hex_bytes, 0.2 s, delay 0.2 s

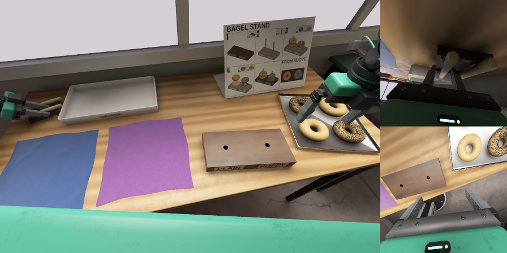R 349 324 274, -1 100 0, 100 1 -4, 110. L -618 515 475, 61 71 37, -52 0 85, 38. Base. Camera 539, 0 80 60, 100 0 0

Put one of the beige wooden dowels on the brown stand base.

8008008008008008000008047FD80B800800800FFF800800800
